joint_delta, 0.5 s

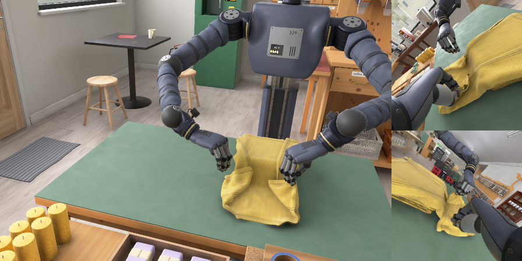R joints 57 36 -73 65 133 -52 -86, 590 -100 60, 6 43 -90, 13 89 43, 0, tips 13 48 124, 22 53 126, 3 50 126, -12 49 121, -27 51 109. L joints 60 31 -65 70 94 -62 -53, 605 108 74, 1 -5 -100, -21 98 -5, 0, tips 15 -48 120, 16 -61 126, 3 -54 123, -13 -52 122, -28 -54 109. Torso joints 696. Base. Camera 1445 77 583, -86 -28 -43, -32 95 3

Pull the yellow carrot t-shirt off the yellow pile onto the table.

R506502498502496498508500t501497499i500497499m499500500r500501500l500501500 L503500501499501496501501t504479488i503523491m501506497r500500500l500499500
